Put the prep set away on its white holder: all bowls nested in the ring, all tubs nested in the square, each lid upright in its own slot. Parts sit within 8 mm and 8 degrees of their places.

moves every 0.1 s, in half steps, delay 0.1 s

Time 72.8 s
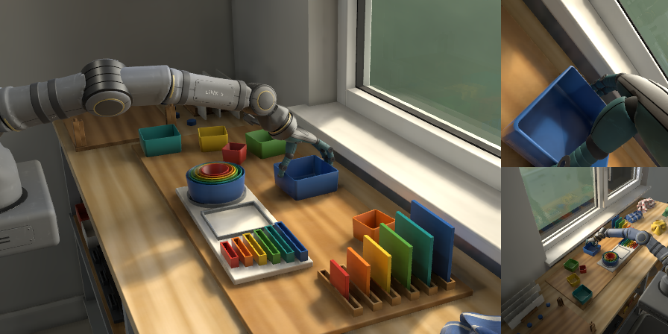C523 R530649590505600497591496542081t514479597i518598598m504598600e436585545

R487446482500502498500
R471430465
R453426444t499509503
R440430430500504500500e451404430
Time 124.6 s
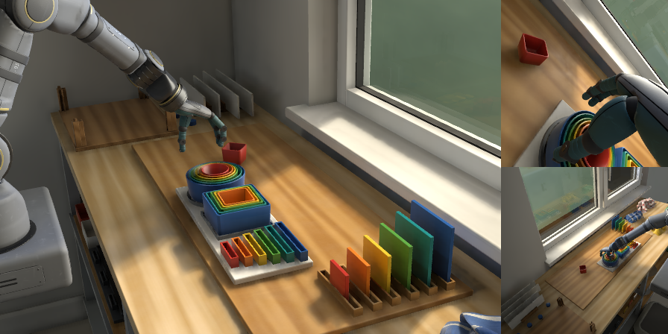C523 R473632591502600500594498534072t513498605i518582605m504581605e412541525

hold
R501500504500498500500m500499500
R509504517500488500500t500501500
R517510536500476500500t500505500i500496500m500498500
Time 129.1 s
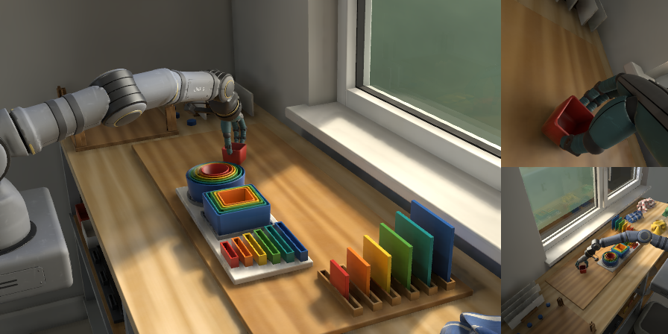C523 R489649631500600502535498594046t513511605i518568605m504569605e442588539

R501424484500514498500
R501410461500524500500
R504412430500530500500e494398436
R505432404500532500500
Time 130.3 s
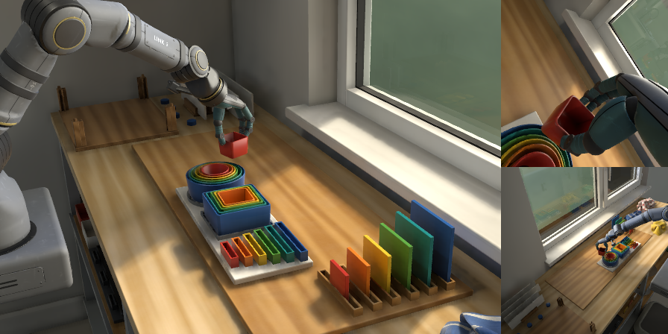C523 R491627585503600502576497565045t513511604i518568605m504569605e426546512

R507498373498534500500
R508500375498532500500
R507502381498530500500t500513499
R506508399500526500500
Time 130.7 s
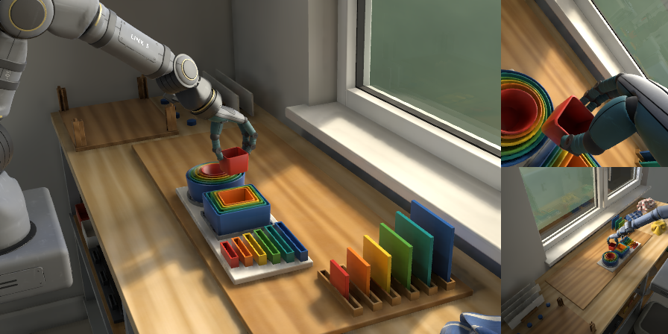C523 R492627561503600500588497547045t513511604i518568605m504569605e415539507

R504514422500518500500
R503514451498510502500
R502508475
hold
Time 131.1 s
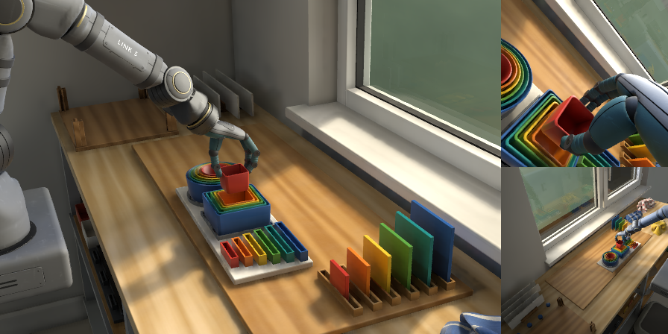C523 R492629546503600500594497535045t512511605i518568605m504569605e411537505

R500500500
hold
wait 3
R502500502
hold
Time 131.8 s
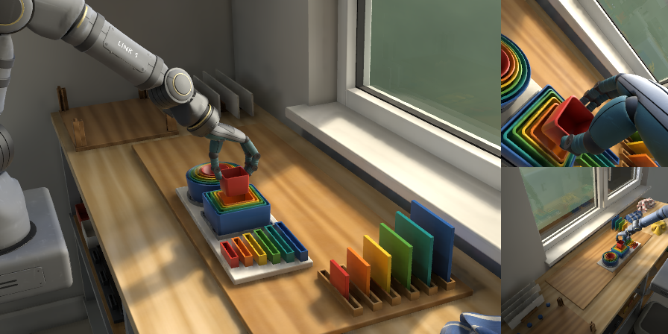C523 R492629545502600499594498534045t512511605i518568605m504569605e411537504

hold
hold
R499502496500504498500
R499506492502506498500
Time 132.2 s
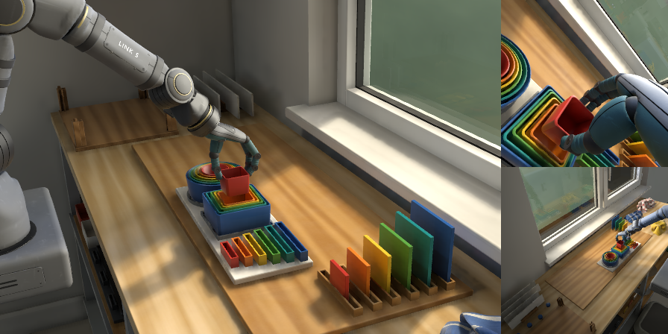C523 R493629545503600499594498534045t512511605i518568605m504569605e411537504

R501516494
R501524496500500500500
R502532500
R500534502498498500500
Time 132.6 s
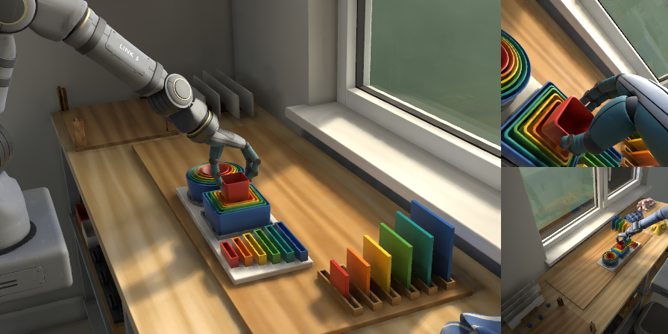C523 R492633544503600500595497532045t512511605i518568605m504569605e412537506

R500532502500496500500
R502528502
R502518500
hold
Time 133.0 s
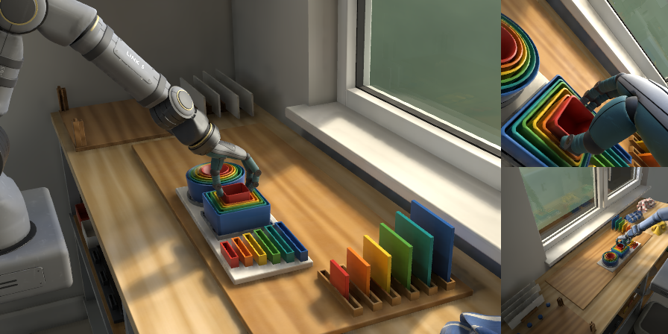C523 R493639545503600500594497534045t512511605i518568605m504569605e414539510

hold
hold
R502498498500502500500t500510499i499494500m500496500
Rt500503500i500498500m500499500
R502498500500502500500t500499500i500501500m500501500
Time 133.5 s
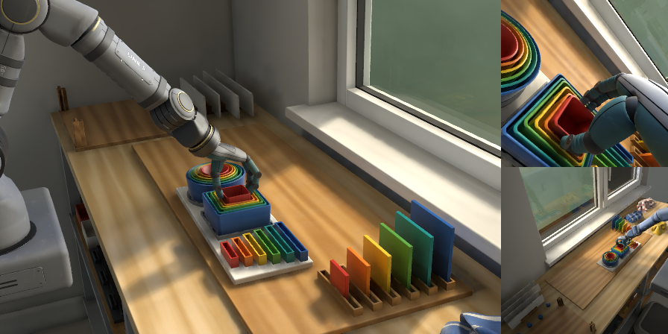C523 R493639545503600500594497534045t512511605i518568605m504569605e415539512

R500498500t500499500i500501500m500501500
R500488500t500498500i500502500m500502500e500498478
R500474500t500498500i500502500m500503500e495494464
R502460498t500494500i500505500m500506500
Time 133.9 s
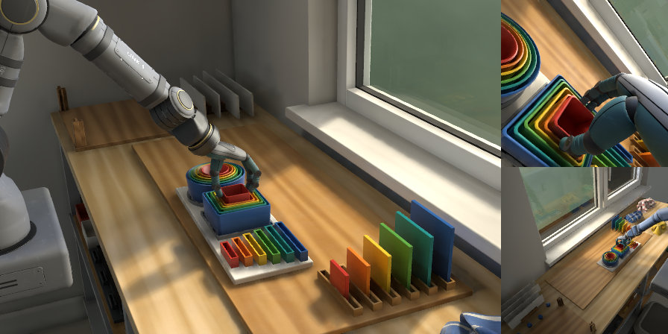C523 R492638545503600499594497533050t512508605i518570605m504570605e414539511

R500460500i500505500m500504500
R500472500m500503500
hold
hold
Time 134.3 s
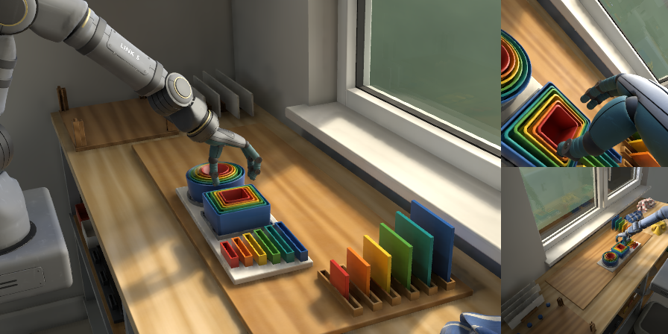C523 R492631545504600499594497533059t512503605i518575605m504575605e412537505

hold
hold
B500494500
B499483500
B498470500
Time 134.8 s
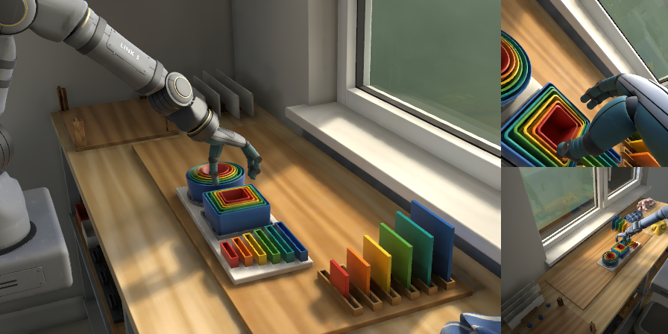C523 R493631545504600499594497533060t512503605i518575605m504575605e412537504

B497459500
B496450499
B495443499
B495437499
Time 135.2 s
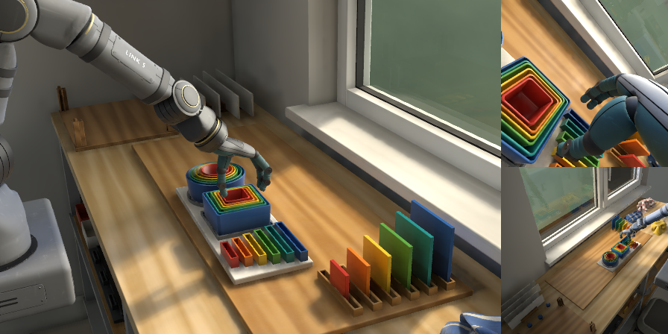C523 R498632529503600499594497533060t512503605i518575605m504575605e418537489

B495434500
B495435500
B496438500
B496443499
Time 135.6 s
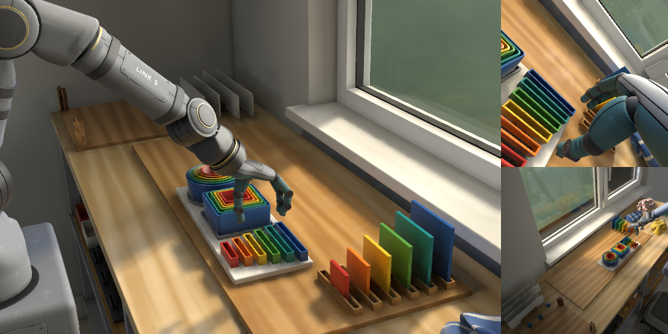C523 R506631502503600500594497533060t512503605i518575605m504575605e426537463

B496450499
B497459500
B498470500
B499482500
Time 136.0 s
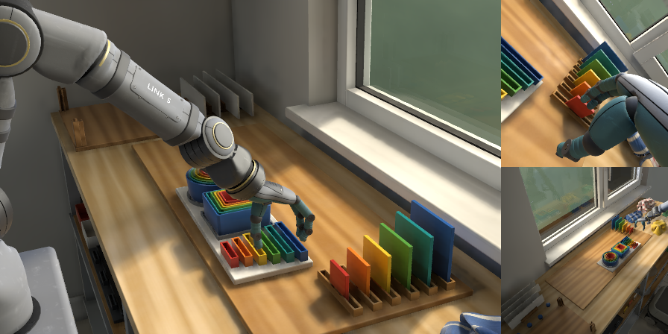C523 R513631481503600500594497533060t512503605i518575605m504575605e433537442

hold
hold
hold
hold
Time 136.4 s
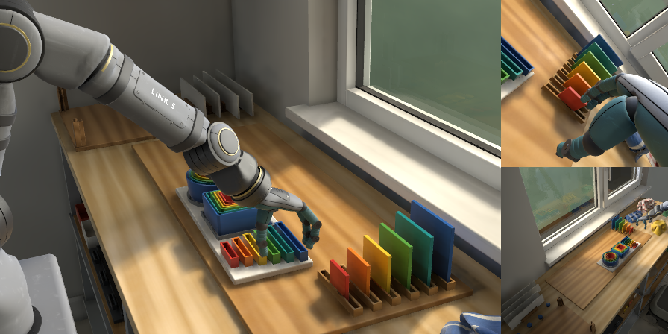C523 R515631477503600500594497533060t512503605i518575605m504575605e434537438

hold
hold
hold
hold
R500498500e495508495
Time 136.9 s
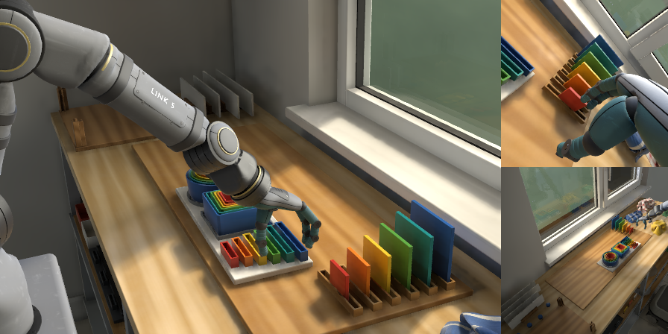C523 R515631477503600500594497533060t512503605i518575605m504575605e434537438

Re490516492
Re486524488
R502498500e482528489
Re480532491
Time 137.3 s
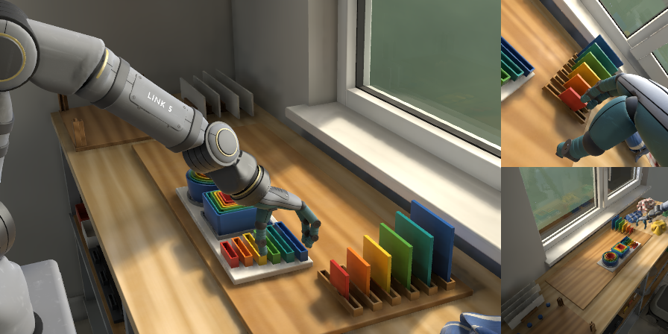C523 R515631477504600500594497533060t512503605i518575605m504575605e433540437

Re479536494
Re477538496
Re475540498
Re476538500
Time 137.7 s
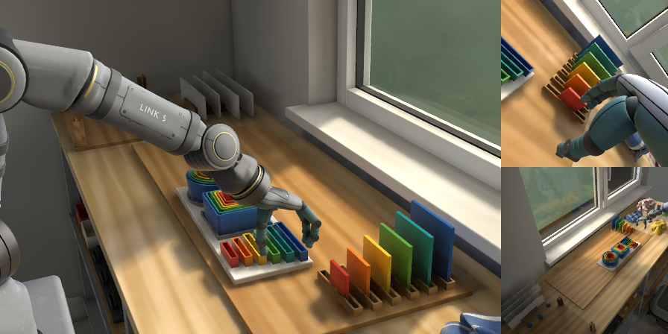C523 R515631477503600499594497533060t512503605i518575605m504575605e429546435

Re478536504
Re482532503
R500502500e487526504
Re491520504
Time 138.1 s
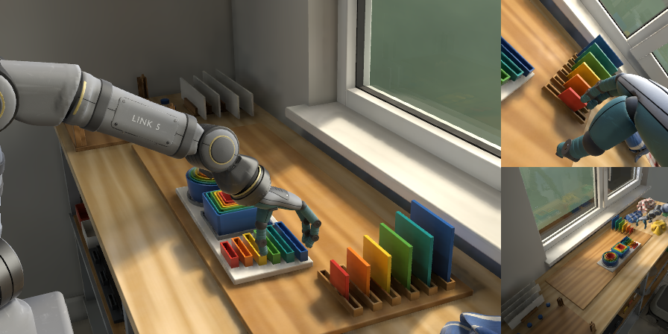C523 R515631477503600500594497533060t512503605i518575605m504575605e425553436

hold
R502500498
hold
hold
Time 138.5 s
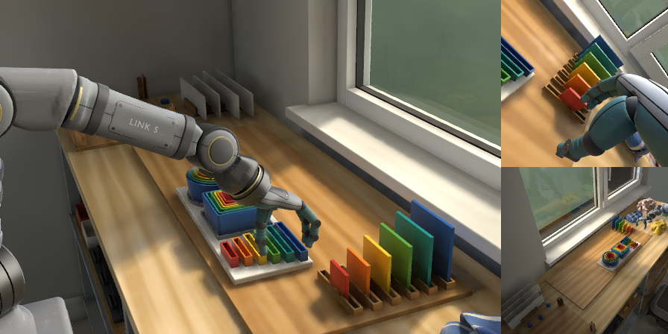C523 R515631477503600500594497533060t512503605i518575605m504575605e423555436

hold
R515508503502500498500t500502500i500497500m500497500
R532514506503498493500t500508500i500492500m500492500
R555524512504496491500t500511500i500488500m500488500
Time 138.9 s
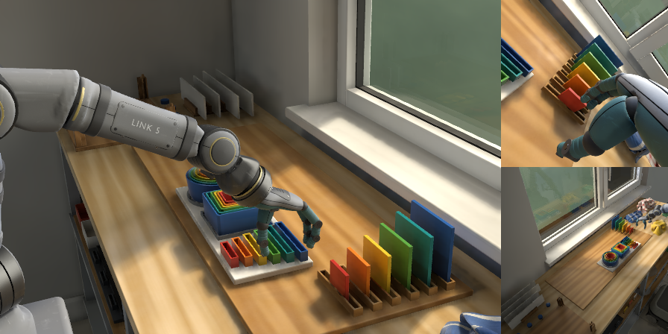C523 R516632478504600500594496533058t512503605i518574605m504574605e424555436

R570530516508496486500t500511500i500488500m500488500
R577536519508496486500t500510500i500488500m500488500
R573536519507496484500t500510500i500489500m500489500
R562530515t500510500i500495500m500495500
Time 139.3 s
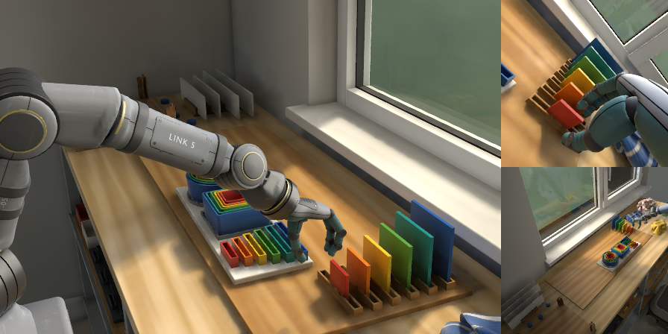C523 R529638481512599504593488535032t512516605i518560605m504560606e436559434

R547520512504498491500t500503500i500497500m500497500
R527510505t501504499i500496499m500497499
R513502502502500498500t500501500i500498500m500498500
Rt500503499
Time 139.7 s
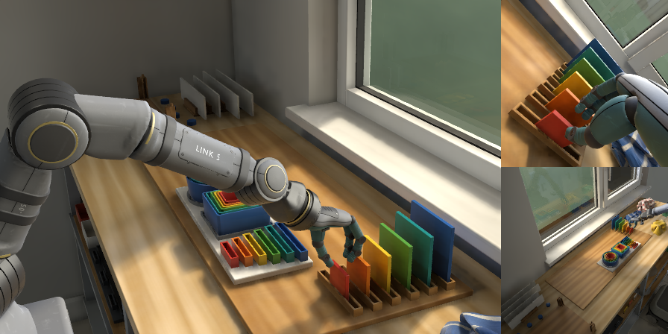C523 R537641483516599506592483536019t513522604i518554605m504554605e444564436

Rt501508498i500496499m500498499
R500500500t500501500i500499500m500499500
Rt500505499i500496499m500498499
Rt499498501i500502500m500501500
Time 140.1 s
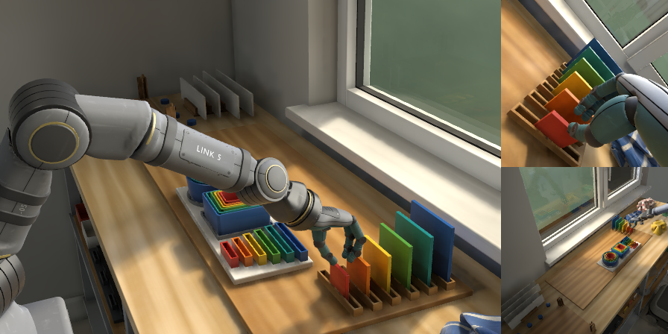C523 R537641483516599506592483535013t513527604i518552605m504553605e444564436

R500500500
R500510500t500498501i500503501
R498520500i500501501
R498528500
R496526501
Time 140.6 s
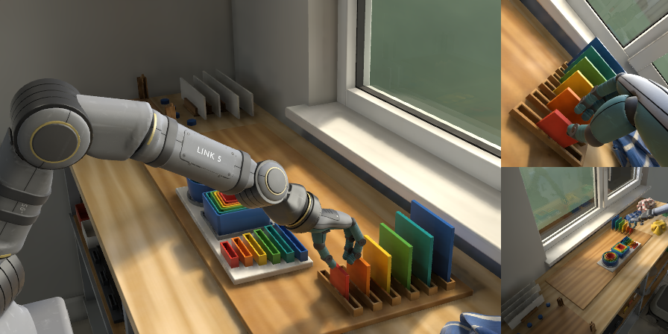C523 R537643483516598506592483535016t513525604i518554605m504554605e445564437

R498518500
hold
hold
hold
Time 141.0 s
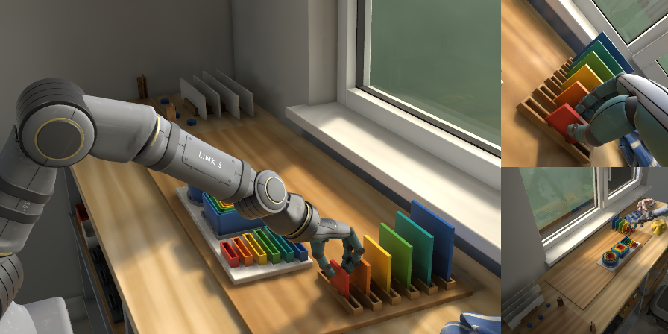C523 R536647483516598507592483535016t513525605i518553606m504554605e445564439

Rt500503500i500496500m500498501
Rt500505500i500494500m500496501
Rt500505500i500494500m500496500
Rt500505500i500494500m500494500
Rt500505500i500494500m500494500
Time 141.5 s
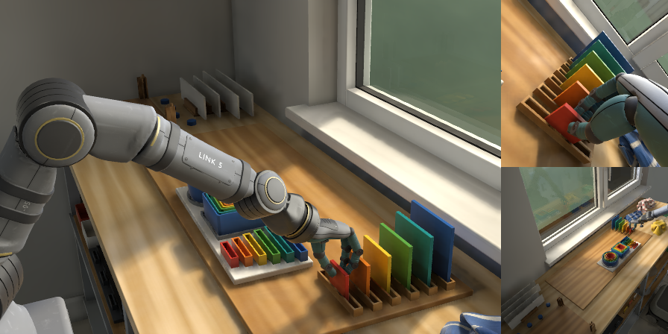C523 R536647483516598506592483535008t513529605i518549606m504551606e445564439

Rt500500499i500497500
Rt500502499i500496498m500499499
Rt501508497i499493497m500498498
Rt501515496i499493497m500497498
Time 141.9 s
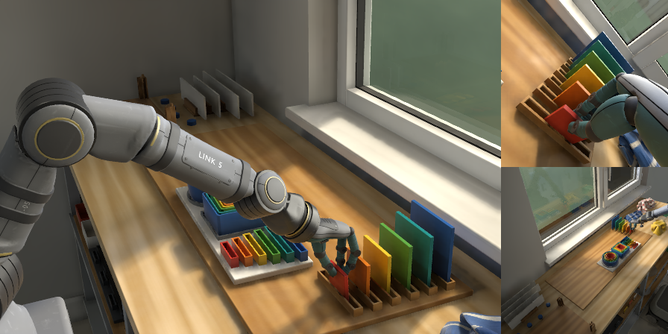C523 R536647483516598506592483535004t513528605i518545606m504546606e445564439

Rt502518494i499492496m500497498
R502498500i500493497
R502486500t502516495i500493497
R498470500t502516494i499493496
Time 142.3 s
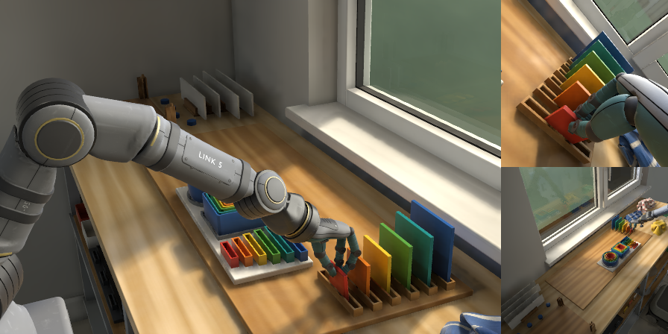C523 R536647483516599506592483535002t513529605i518543606m504545604e445564439

R483452509
R463444521
R433454537498500502500
R411470549
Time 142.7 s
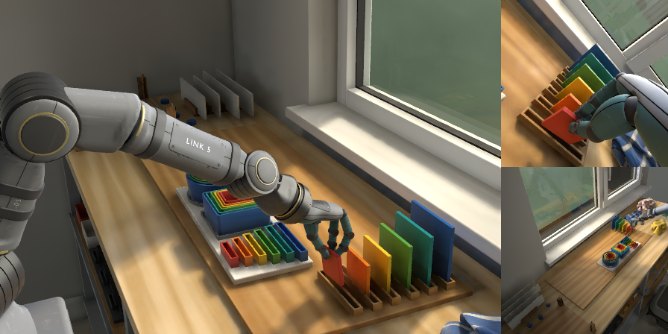C523 R532638485516598506592483535002t512530605i517543606m504546604e441562437

R399482557499500504500
R395488558499500504500
R395492558499500504500
R395494558499502504500
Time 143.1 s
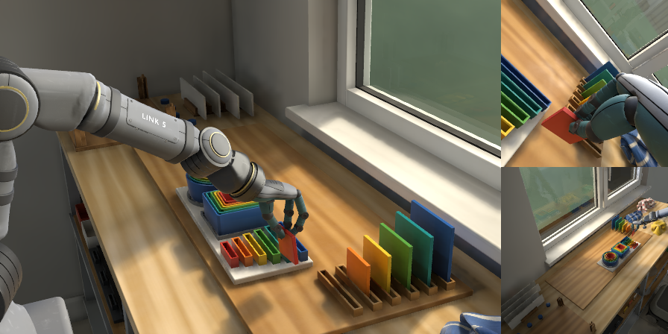C523 R513635496514599505592485535002t512530605i517543606m504546604e428557441

R400498555499502504500
R408502551499500504500
R428508540499500504500
R448514528
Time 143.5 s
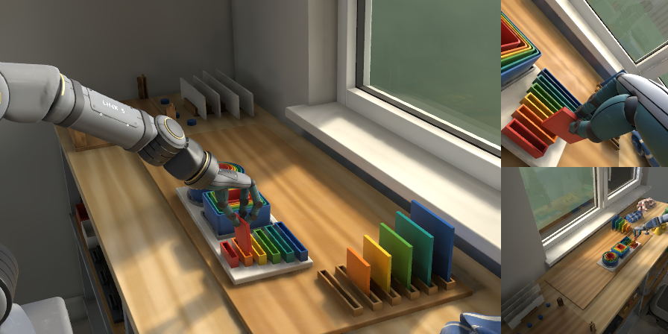C523 R495634506512599505593487535002t512530605i517543606m504546604e418555443

R472512515
hold
hold
hold
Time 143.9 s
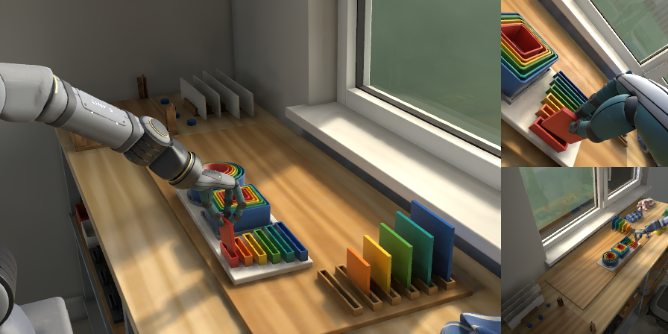C523 R490636509511599504593488535002t512530605i517543606m504546604e416555443

hold
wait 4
R506502501501512506500
R511506502500522512500
R508514501500520510500
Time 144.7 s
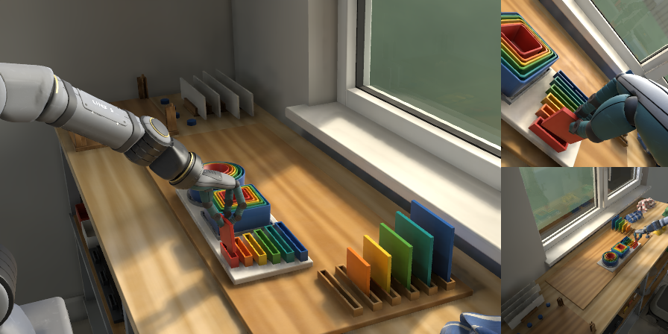C523 R490636509511599504594489533002t512530605i517543606m504546604e417555443

R504518499
R502520500
R502522500t504516495i500493497
R502522500
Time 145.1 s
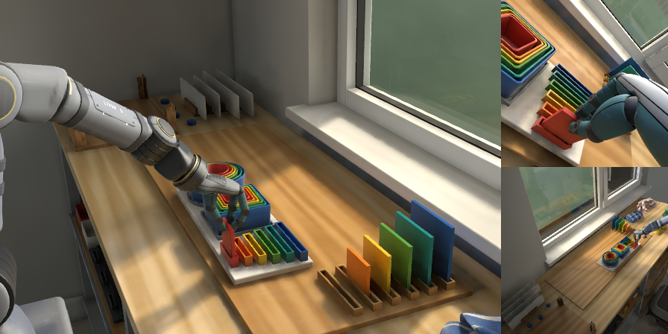C523 R491639509507600504597493524002t512530605i517543606m504546604e421555445

R500522500
hold
hold
R502500498
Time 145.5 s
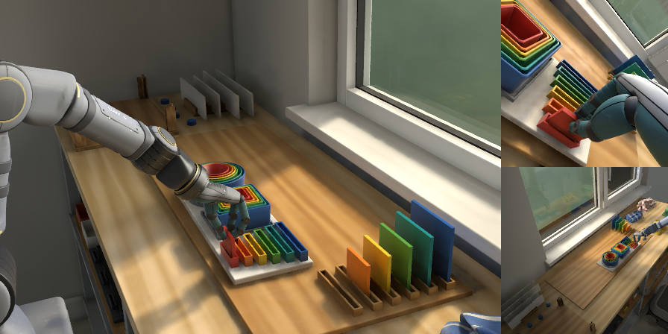C523 R491643509507600504597493525002t512530605i517543606m504546604e423556446

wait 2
R502500498500502500500t502508498i500497499m500498500
Rt499500500i500501500m500499500
R502500500500502500500t500499500m500501500
R502496500t500499500i500502501m500502500
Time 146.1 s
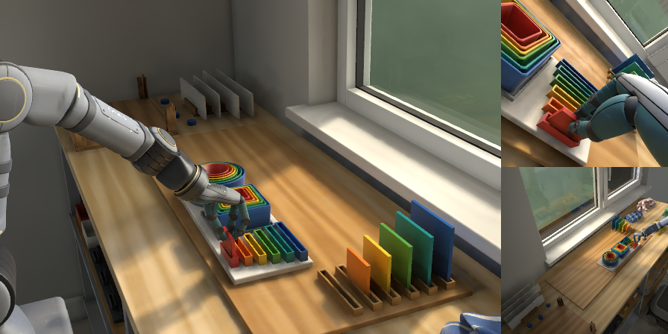C523 R491643509507600504597493524004t512529605i517543606m504546605e423556446

R502480500t501499500i500503501m500503500
R508460497t501498500i500505501m500504500
R528442487502498498500t501495499i500512500m500507500
R557438475503496493500t501497499i500510499m500505500
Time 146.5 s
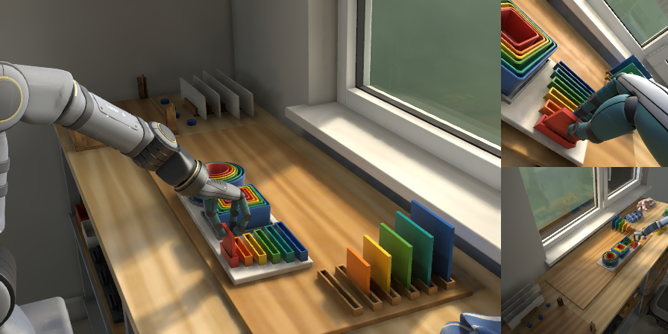C523 R491640509507600503597493523008t512526605i517545606m504549605e422556445

R585456462502492491500t501499499
R604482455502492489500t500501500i501502499
R613504451502492489500e557512490
R615516449502492489500t500501500
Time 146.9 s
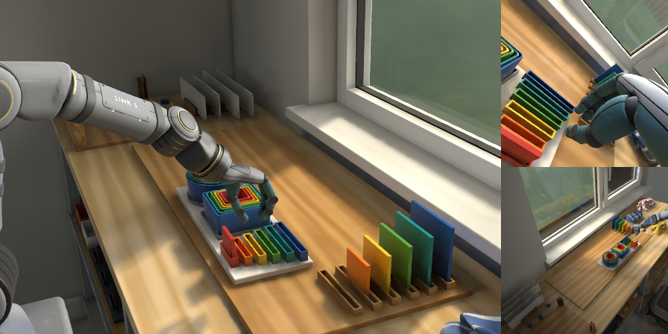C523 R505632503511599505595488527018t513524604i517554605m504554605e422556443

R615520449502492489500
R613520451502492489500
R611520451502492489500
R605520452502492489500
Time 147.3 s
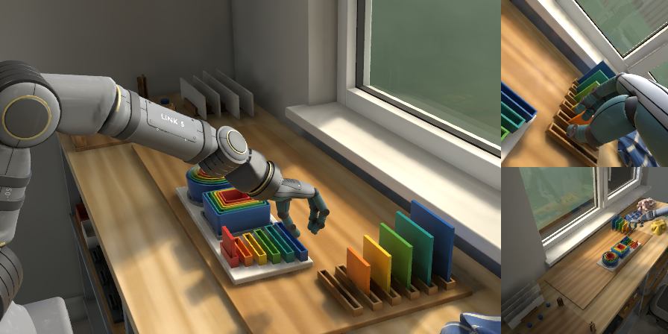C523 R526635494517598507593482532016t512525605i518553605m504554605e436559441

R588518460502494491500
R566512470
R538506483
hold
